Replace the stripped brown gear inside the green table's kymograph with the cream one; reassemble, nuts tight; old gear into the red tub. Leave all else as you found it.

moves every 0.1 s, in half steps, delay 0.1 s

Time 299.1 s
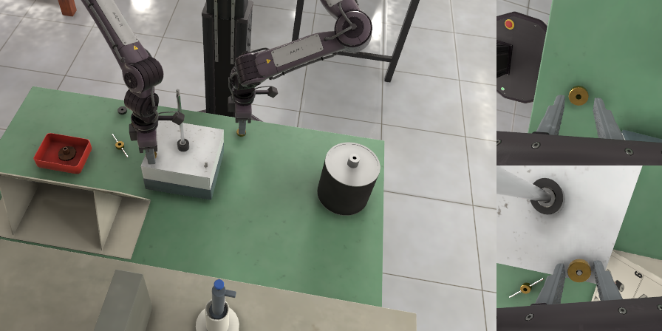C553 R444788469500600499514499401032e408678523 L508811516500600500502500400038e577712516

hold
hold
hold
R500498503500544500500
R500498503500590500500
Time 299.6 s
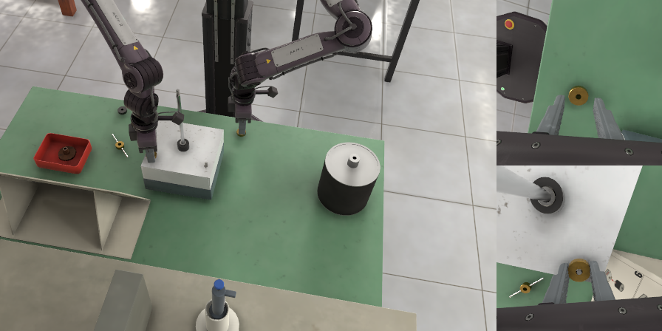C553 R444788469500600499509499400027e408678523 L508811516500600500502500400038e577712516

R500498503500604500500
R500498503498604499500
R500498503498604499500
R499498502498604499500
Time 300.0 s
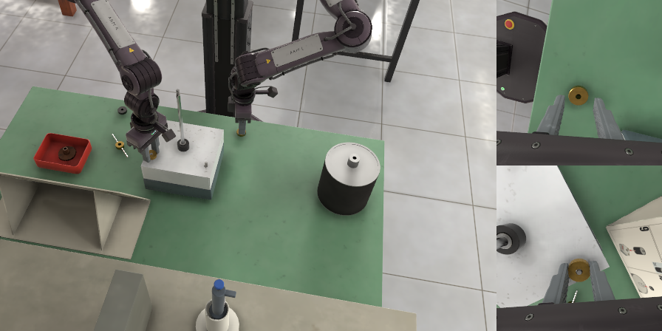C553 R444788469499600500435499424027e406684524 L508811516500600500502500400038e577712516

R499498502498604499500
R499498502498604499500
R499498502498604499500
R499498502498604499500
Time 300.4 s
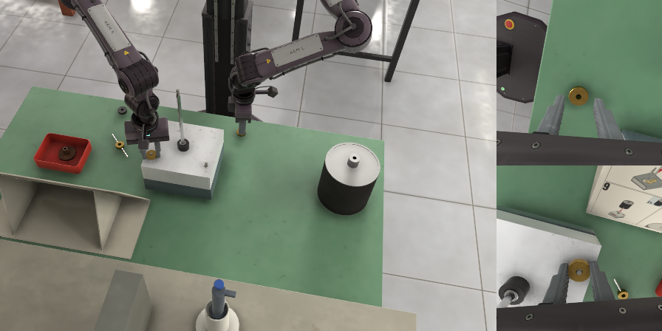C553 R444788469500600500400500504027e404692526 L508811516500600500502500400038e577712516

R499498502498604499500
R499498502498604499500
R499498502498604499500
R499498502498604499500
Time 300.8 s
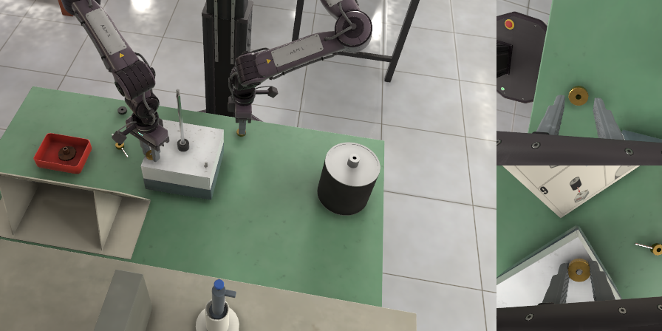C553 R444788469499600500426500568027e404696527 L508811516500600500502500400038e577712516

R499498502498602499500e503506500
R499498502498604499500e503498497
R499498502498604499500e501496498
R497498503498604499500
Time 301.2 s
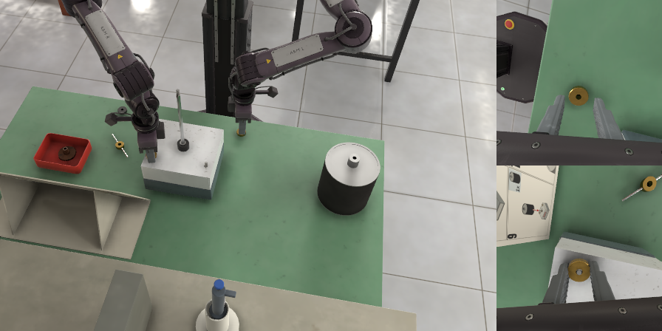C553 R444788469500600500498500600027e404698527 L508811516500600500502500400038e577712516

R497498503498604499500e505504497
R497498503500606500500e507500498
R497498503500608500500e508500497
R500498503498608499500e507502495
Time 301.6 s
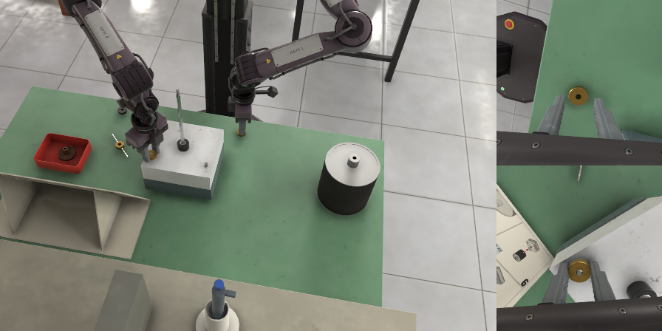C553 R444788469500600500569500572029e403698527 L508811516500600500502500400038e577712516

R499500502498608499500e507502495
R499500502500608500500e507498498
R499500502500606500500e507500498
R499500502500600500500
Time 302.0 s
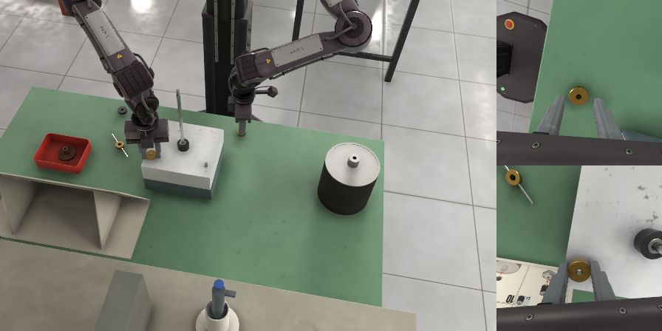C553 R444788469500600499600500500029e403698527 L508811516500600500502500400038e577712516

R499500504500562500500
R499498504498522499500
hold
hold
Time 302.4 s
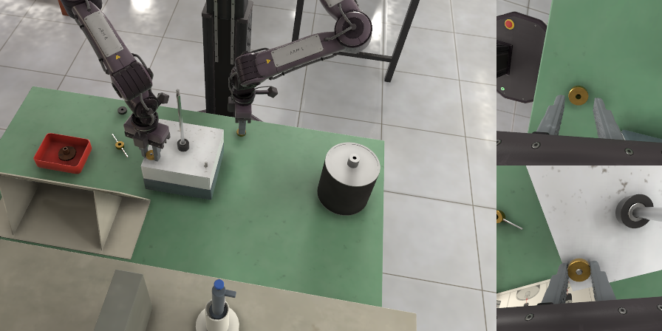C553 R444788469500600499593500462028e403699528 L508811516500600500502500400038e577712516

R499498504500518500500
R499498504500534500500
R499498504500526500500
hold
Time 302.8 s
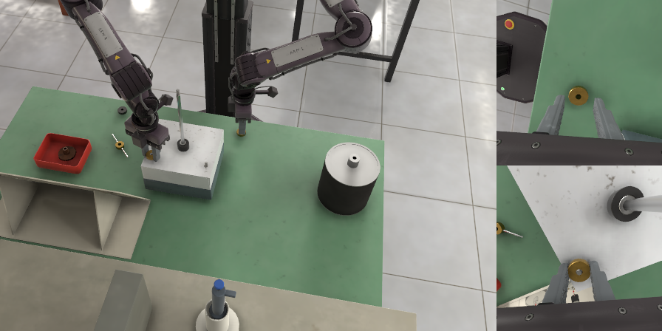C553 R444788469500600499586500448027e403700528 L508811516500600500502500400038e577712516

hold
L500518503
L499534504498502499500
L499532504
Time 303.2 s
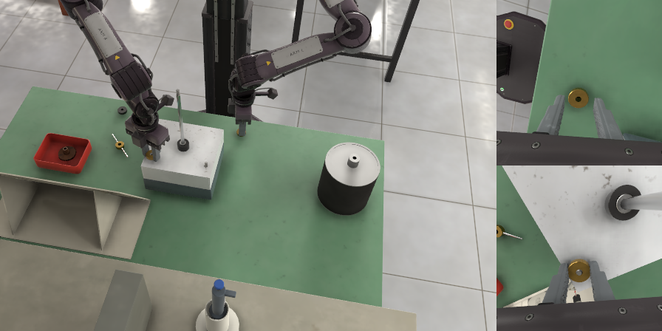C553 R444788469500600499585500447027e403701528 L508815516500600500502500400038e576714517

L500524503
hold
L499502502499500502500
hold
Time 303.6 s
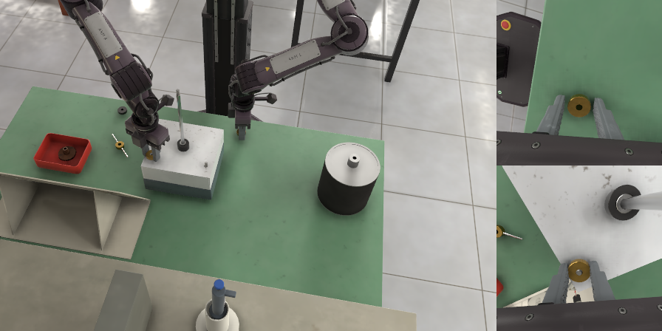C553 R444788469500600499585500447027e403701528 L508818517500600500501500400038e575715517

R499498502500500500511 L500500503500500500478
hold
hold
L499498502
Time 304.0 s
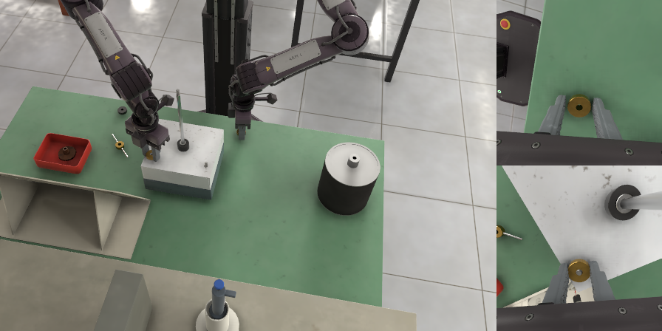C553 R444788469500600499585500447027e403701528 L508818517500600500501500400029e576715517

hold
hold
hold
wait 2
R499474504 L500472500500498500500
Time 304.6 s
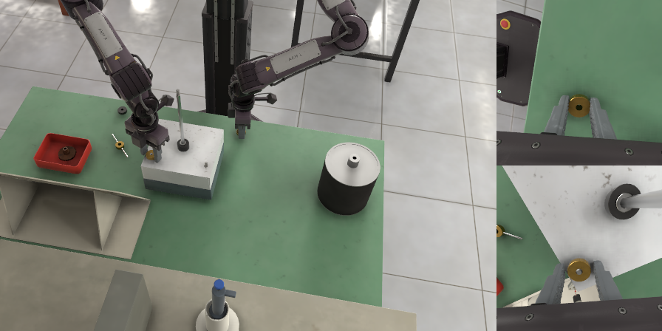C553 R444788469500600499585500447038e403701528 L508818517500600500501500400027e576715517

R499448504e491464495 L498446496500494500500
R498428506500498500500e488442492 L496432486500484500500
R494424510498494499506e482432493 L491432477500472500500
R486450522496482499500e466440505 L489440470501466498500
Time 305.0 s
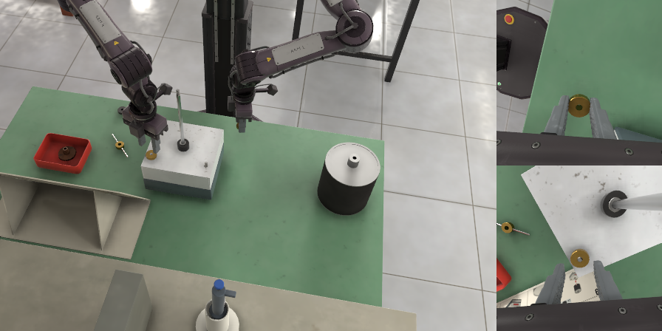C553 R444776470500600499586500448038e401693527 L508806514499600500511500401027e577712516

R475484534494470500500e456464517 L489450467501464498500e484472476
R470508538494466500500e455490524 L488456465498462499500e481456470
R470520538492466501500e455502527 L485456466498462499500e479450469
R473526540492464501500 L486456467501464498500e478450470
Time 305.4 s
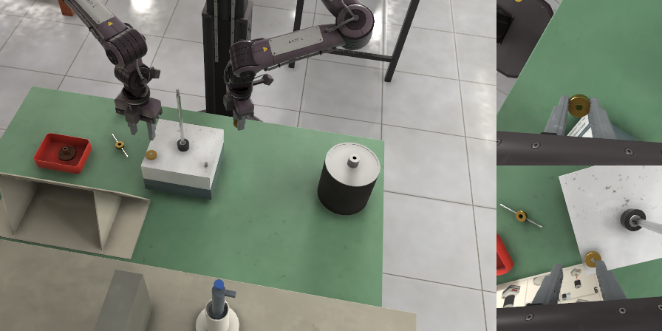C553 R438774476500600494595498468044e391684531 L505795506500600499539499408027e575705512

R473524540493464502500 L489456467501464498500e483448474
R473524540492466503500 L491456468500464500500e480446477
R474524539492466503500 L490458465500464500500e483444480
R474522539492466503500 L488460465500462500500e476448482
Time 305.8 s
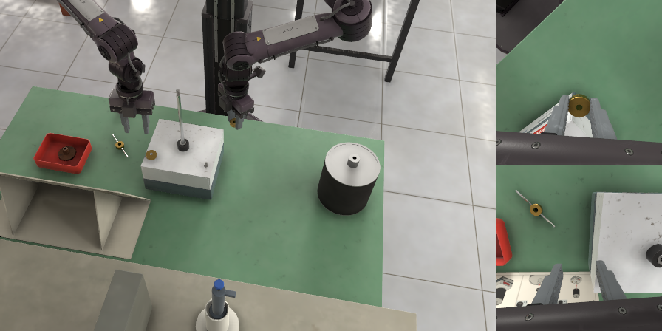C553 R433780485501599488600499496044e381685539 L502786498500600500563500422027e571693506

R473522537492466503500e464514538 L486462464500462500500e476460485
R473524537492466503500 L485468463500464500500e478474489
R473524537492466503500 L483474461500464500500e475474489
R474522536490466505500 L482480460500464500500e468480488
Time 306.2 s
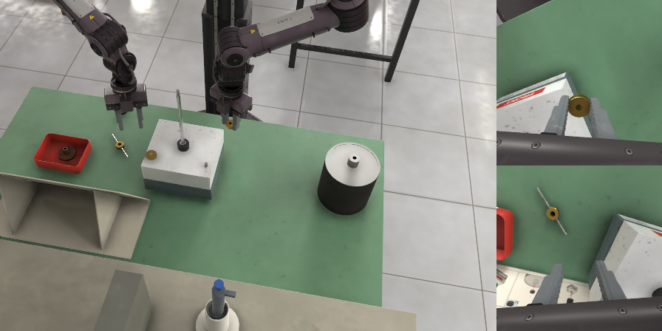C553 R427785493502598482597502522044e373688547 L499778490500600500583500444027e567684503

R476524537491466508500 L479484458500462500500
R474524539491468508500 L476490458499462502500
R474524539492468506500 L476494458499464502500
R476522537491466508500 L474496454500464500500
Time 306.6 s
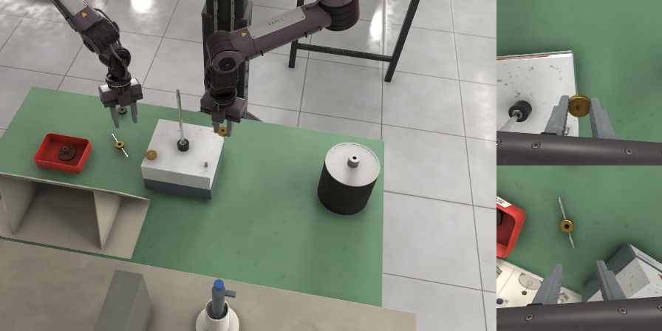C553 R421791501502597476588510546044e367688556 L493776480500600500595500470027e560682501

R474524539491466508500 L474502454500464500500
R474524539491466508500 L473504455500464500500
R476522537492468509500 L471504454497464500500
R477520533492472509500 L474510459497466500500
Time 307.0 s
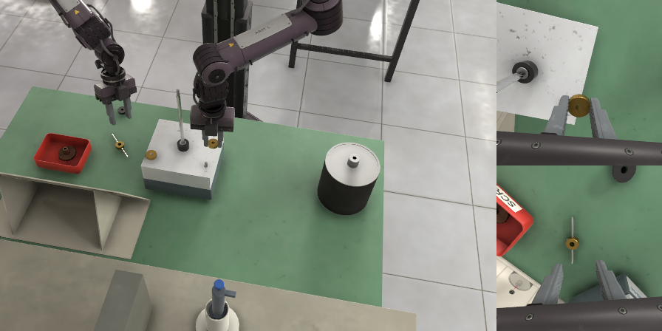C553 R415796509503595470572519567044e361688567 L487776469500600500600500498027e551684499

R482518530491474508500 L481518465499470502500
R486512522495480506500 L488524477499482502500
R493506515497488503500 L497526492500492500500
L501516498
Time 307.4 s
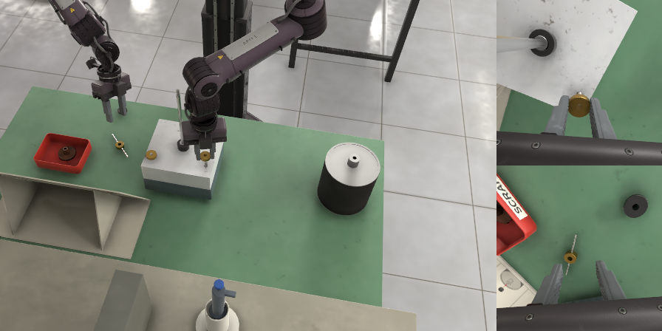C553 R411800515504594466558525577044e358688576 L482782462500600500598500517027e541688499

R502500504499500502500
hold
hold
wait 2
R503498500
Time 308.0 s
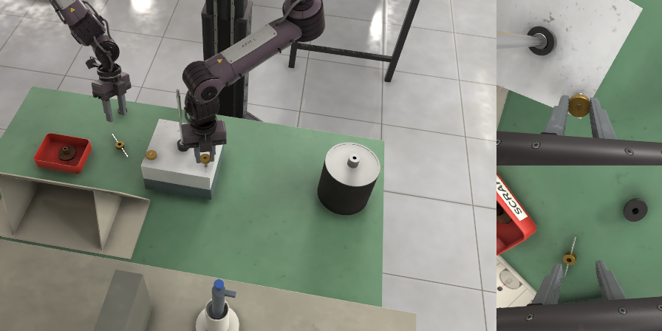C553 R411800515503594466558526577044e358689576 L482782462500600500598500517027e541689499

R504498498
hold
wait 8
L504500501
hold
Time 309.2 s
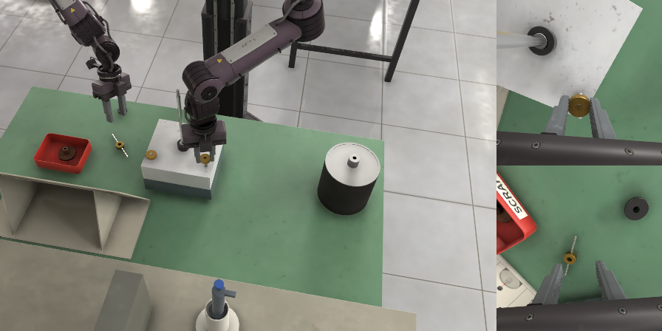C553 R411800515503594466558526577044e358689575 L482782462500600500598500517027e541689499

L503498503
hold
hold
L503502503
L505506504
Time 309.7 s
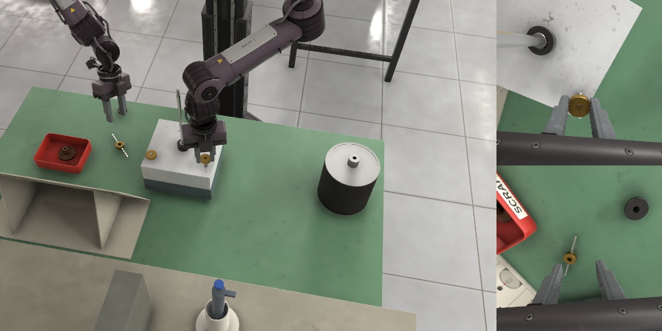C553 R411800515503594466558526577044e358689575 L483782462500600500598500517027e541689499

L505512504
L504516501
L502516501
L500512503
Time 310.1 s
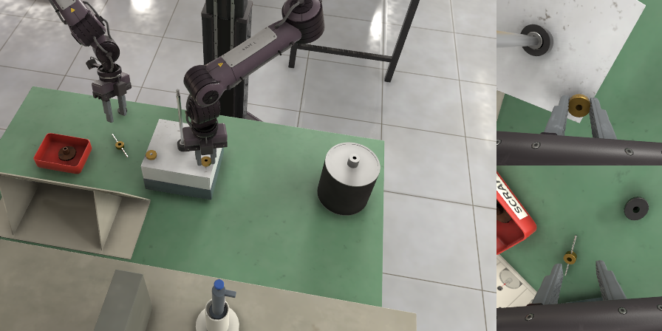C553 R411800515503594466558526577044e358689575 L483786462500600500598500517027e541691499

L503506503
hold
hold
R503500500497490503500 L502500501499546502500
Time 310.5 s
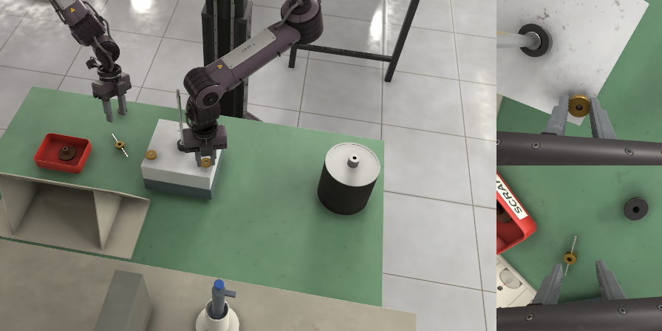C553 R411800515503594466558526577044e358689575 L483787462500600500598500517027e541691499

R503500500495480506500 L502500501499592502500
R502502501492474509500e499508510 L502502501499606502500e485474495
R502502501490470512500 L500502503499608502500
R501504498490468512500 L500502503499608502500
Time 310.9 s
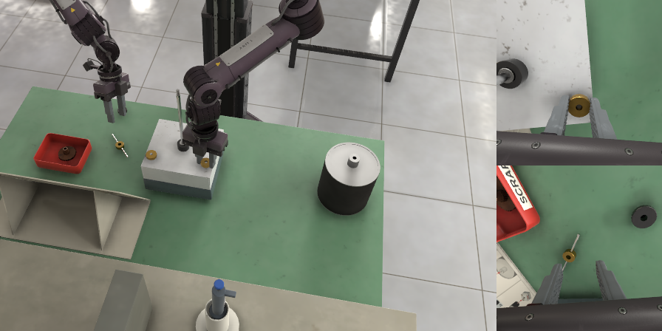C553 R411801515504592462543533584044e358689577 L483787462500600499588500453027e540687499

R503504497491468513500 L500502503499606502500
R501502498490468515500e498512511 L500502503499608502500e480474499
R502502501490468515500 L500502503499608502500
R502502501490468515500 L500502506499608502500
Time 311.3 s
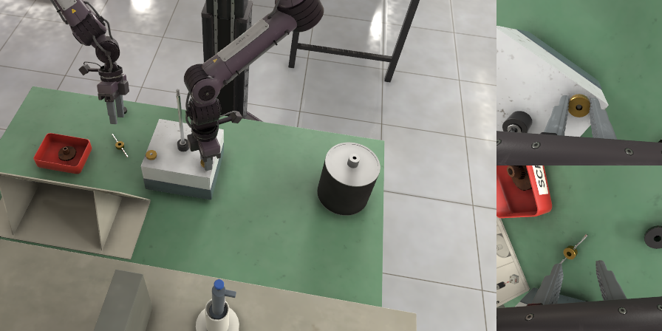C553 R411802514504590457517542589044e358691579 L483787462500600499525499403027e537681499

R503502497490468515500 L500502506500608500500
R503502500490470515500e499510510 L500502506500608500500e487498499
R502504501490470515500 L500502506499608502500e497504500
R502502501488470516500 L500502506499608502500e493502502
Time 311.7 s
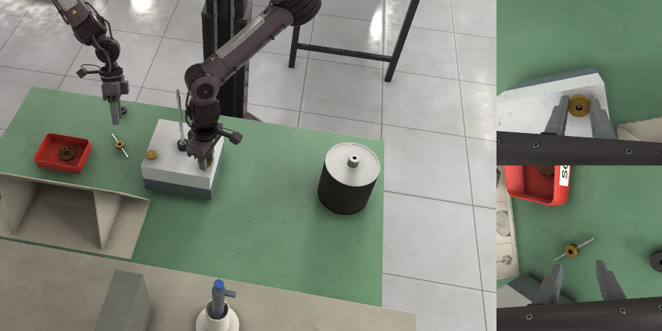C553 R411803514505587451490549587044e358692581 L483787461500600499445499416027e535677499

R503502500490470518500 L500502506500608500500e493506499
R503502500490470518500e502512507 L501502508502608501500e497512500
R501502498488470516500 L501502508502608501500e496508499
R500504503489470519500 L502502507500608500500e492504501
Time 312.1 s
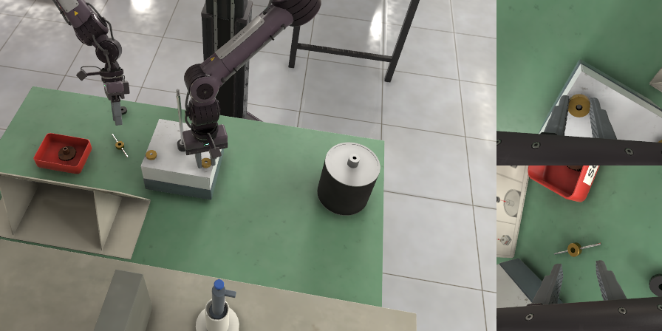C553 R411804513506584446464552577044e358694583 L483787461500600500401500484027e535677499

R503502500489470519500 L502502507502608501500e496508499
R503502500489472519500e503512503 L503502508502608501500e497508500
R503504500490472521500 L503502508502606501500e496506499
R503504500490472521500 L503502508502608501500e494506500
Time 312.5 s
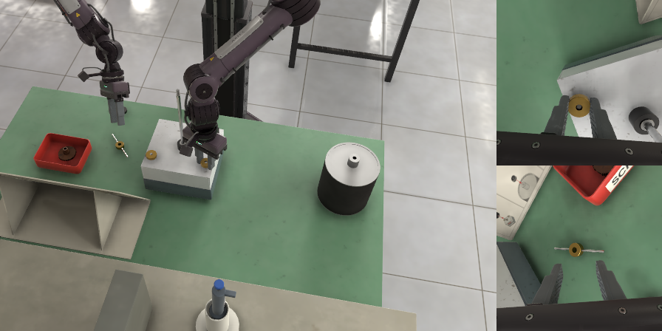C553 R411805513506580441440551562044e358696584 L483787461500600500422500562027e535677499

R504502498487472521500 L503502508502608501500e494502498
R501502498487472521500 L505502507502606501500e494504500
R503504500489474522500e503516505 L505502507500608500500e497508500
R503502497489474522500 L505502507500608500500e497508500
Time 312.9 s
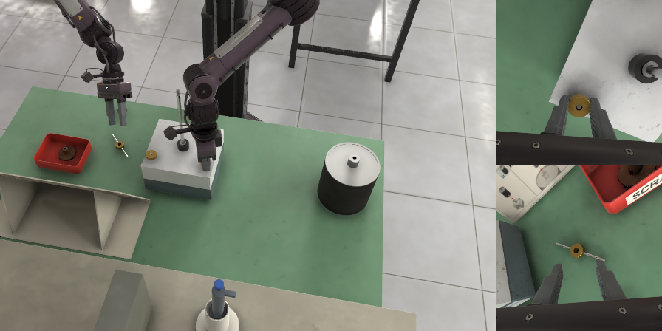C553 R411806512507576436421543543044e358697583 L483787462500600500494501600027e534677499

R503504500489474522500 L505502507502600501500e492498501
R503504497489474522500 L506502505502560501500e492496501
R503504497489474522500e505514497 L505502504500520500500
R502504494487476524500
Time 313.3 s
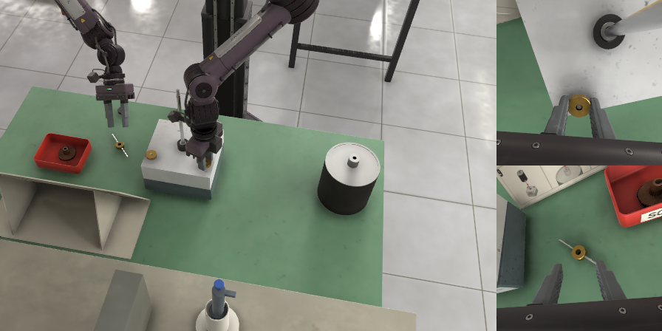C553 R411807511508572431408531522044e359700583 L483787462500600499550500587027e534676499

R504506495489476525500
R502506494489476525500
R502506491487476524500
R504506490489480522500
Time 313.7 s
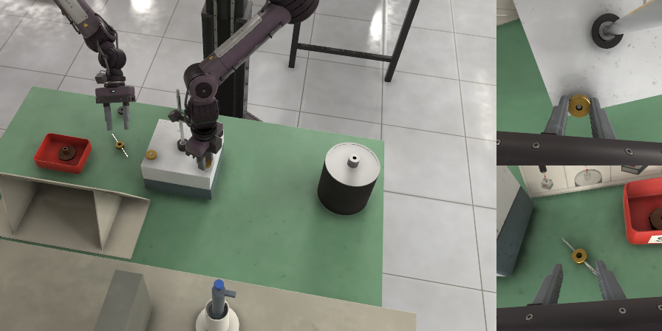C553 R412809510508567427401514502044e361703581 L483787462500600499550500586027e534676499

R505508488491484519500e507518495
R505510485494488513500e507520501
R503510484498494506500e507514498 L505502504500498500511
R502504489500498503500
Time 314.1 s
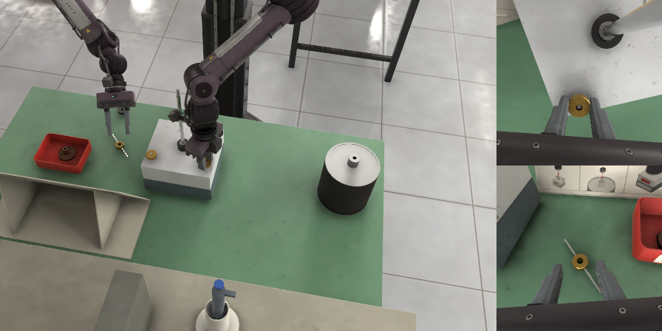C553 R412811507508564424401501490044e362707580 L483787462500600499550500586027e534676499

hold
hold
hold
hold
hold
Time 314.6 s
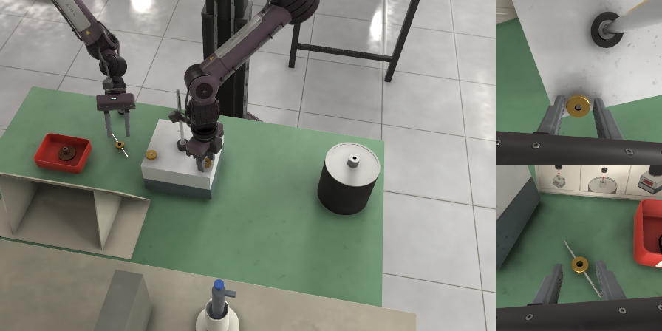C553 R412812505508565424401500489044e363708580 L483788462500600499550500587038e534676499

hold
L503498503500454500500
L503498503500408500500
L503500503501394498500
L503500503501392498500
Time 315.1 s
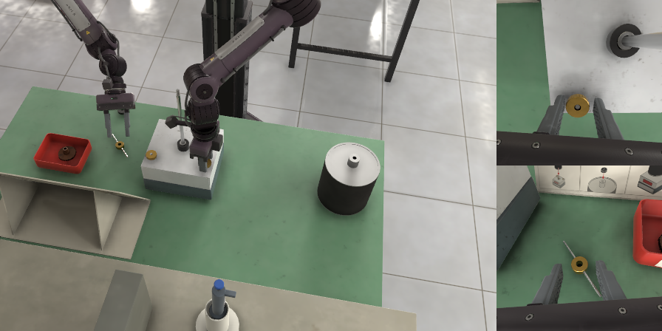C553 R412812505508565424401500490044e363708580 L483787462500600500517500599038e536679499

L502498501500392500500
L502498501500394500500
L502498501500394500500
L502498501498392499500
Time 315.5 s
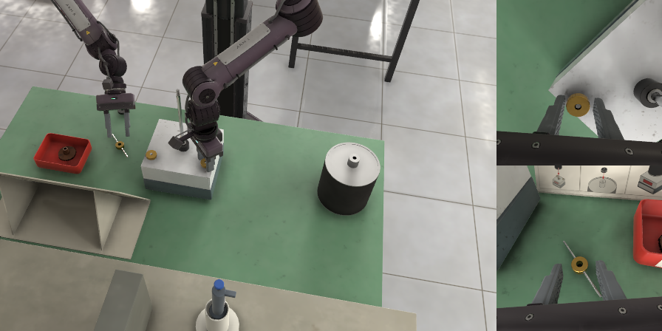C553 R412812505508565424401500490044e363708580 L483787462500600501439500579038e538686499

L503498503500392497500
L503498503500394500500
L502498501500394500500
L502498501501392498500
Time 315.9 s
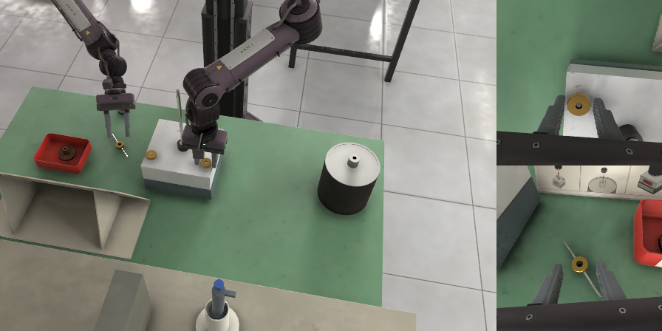C553 R412812505508565424401500490044e363708580 L483787462500600501400500508038e540692500

L500498503500392500500
L500498503500394500500e502514504
L503500503501394498500e494502500
L503498503501392498500
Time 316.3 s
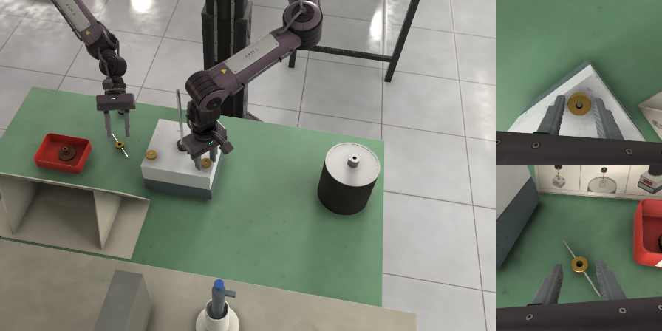C553 R412812505508565424401500490044e363708580 L483787462500600501435500424038e541696500

L502498501498392499500e494502500
L503500503500394500500e496498499
L503498503500394500500e491500498
L503498503501392498500e492502501
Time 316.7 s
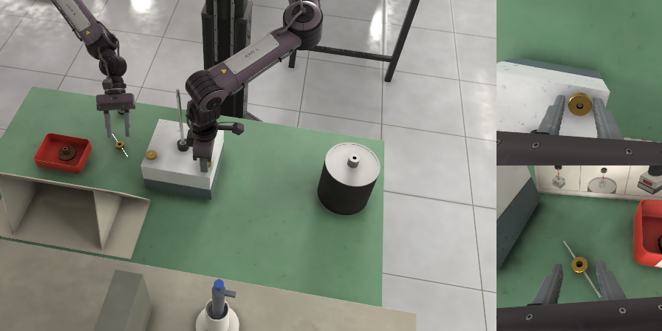C553 R412811505508565424401500490044e363708580 L483787462500600500502500400038e542696501

L502498501501392498500e492500501
L503498503500392500500e494498498
L503498503500394500500e496498499
L503498503500392500500e491498498
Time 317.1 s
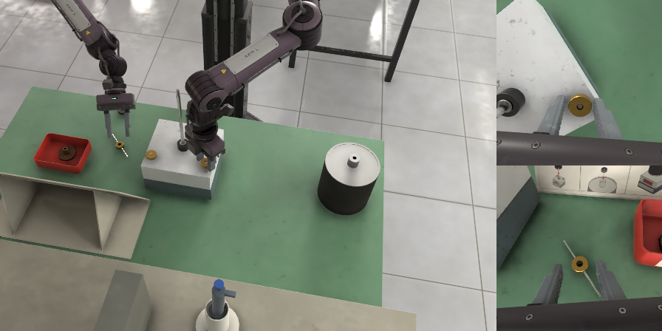C553 R412812505508565424401500490044e363708580 L483787462500600500575500434038e542696501

L502498501501392498500
L502498501500400500500
L503500503500440500500
L503498503500480500500
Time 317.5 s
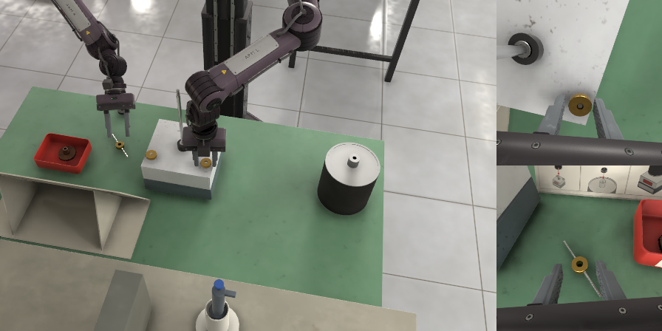C553 R412812505508565424401500490044e363708580 L483787462500600500600500509038e541698501

hold
L503500503500500500478
L503500503
hold
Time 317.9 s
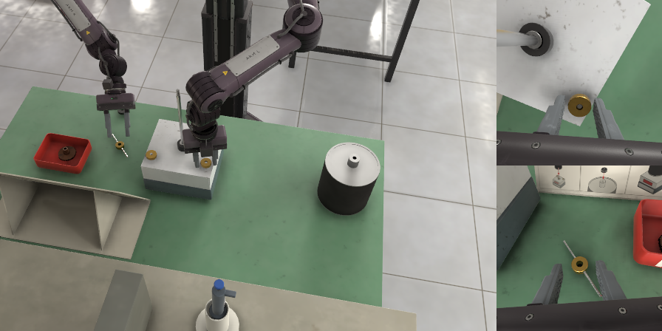C553 R412812505508565424401500490044e363708580 L483787462500600500598499518038e541699501

hold
hold
hold
L502498501499508502500
L502498501500546503500e495486496
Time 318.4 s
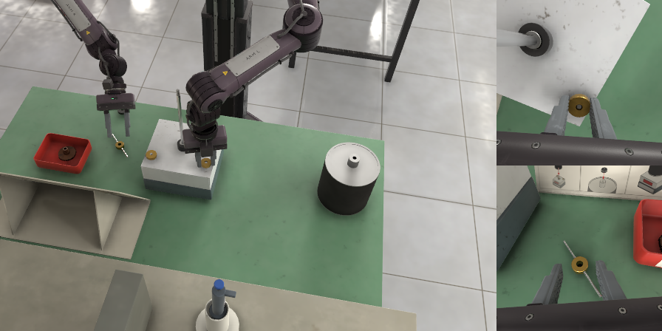C553 R412812505508565424401500490044e363708580 L483787462501600500598499518027e541699501

L502498501500588503500
L500498503499604502500
L500498503499606502500
L500498503499608502500e491476495
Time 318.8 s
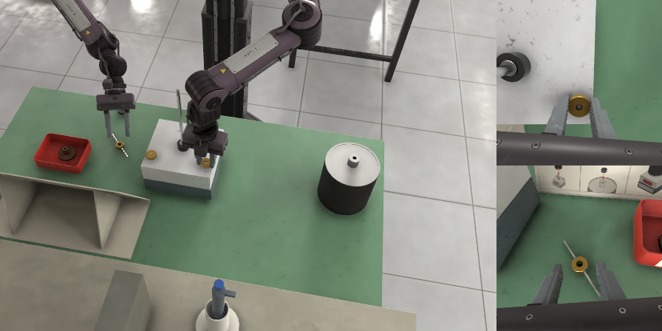C553 R412812505508565424401500490044e363708580 L483787462501600501589500454027e541694500

L500498503499608502500
L500498503500608503500
L500498503500608503500
L499500504500608503500e487474497
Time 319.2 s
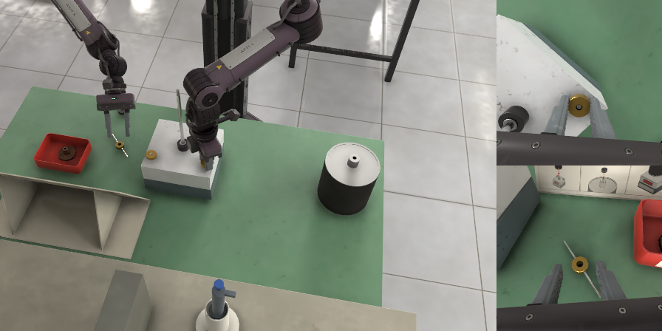C553 R412812505508565424401500490044e363708580 L483787462501600500535500406027e540690499

L500500506500608503500
L500500506500608503500
L500500506502608501500
L500500506502608501500e477472499
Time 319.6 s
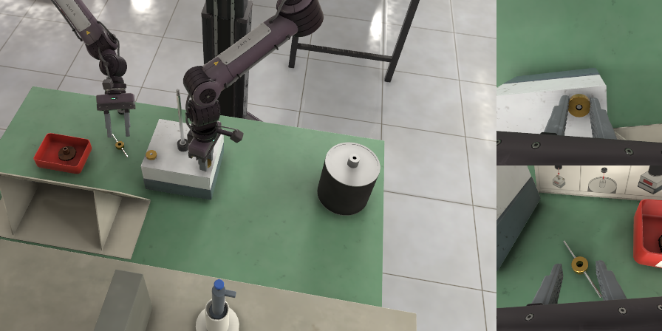C553 R412812505508565424401500490044e363708580 L483787462500600500454500411027e538684499

L502500507500608503500
R502498501 L502500507502606501500
L502500507502606501500e487492499
L502500507500608503500e497502500
